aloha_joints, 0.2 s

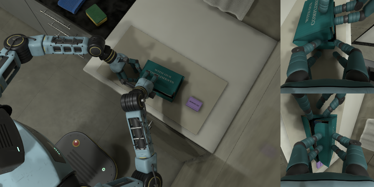R joints 43 29 -43 112 27 -84 37, 572 -95 933, 67 17 -72, 70 18 69, 23, tips 19 -20 131, 19 19 131, -19 19 131, -19 -20 131. L joints 65 32 -74 85 95 -45 54, 560 -17 882, 21 -74 -64, -96 -27 -1, 30, tips 18 23 131, 19 -23 131, -19 -24 132, -19 23 131. Torso joints 645. Base. Camera 251 -322 2045, 22 19 -96, 67 -75 0
[1.130, 0.567, -1.298, 1.484, 1.661, -0.785, 0.948, 0.27, 0.018, 0.023, 0.131, 0.019, -0.023, 0.131, -0.019, -0.024, 0.132, -0.019, 0.023, 0.131, 0.743, 0.504, -0.756, 1.958, 0.475, -1.465, 0.639, 0.21, 0.019, -0.020, 0.131, 0.019, 0.019, 0.131, -0.019, 0.019, 0.131, -0.019, -0.020, 0.131, 0.645, 0.000, 0.000, 0.000]

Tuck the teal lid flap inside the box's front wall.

[1.129, 0.555, -1.299, 1.465, 1.668, -0.794, 0.939, 0.33, 0.018, 0.023, 0.131, 0.019, -0.030, 0.133, -0.019, -0.024, 0.131, -0.019, 0.023, 0.132, 0.745, 0.499, -0.758, 1.944, 0.473, -1.456, 0.634, 0.12, 0.019, -0.016, 0.130, 0.019, 0.012, 0.129, -0.019, 0.012, 0.129, -0.019, -0.013, 0.129, 0.645, 0.000, 0.000, 0.000]
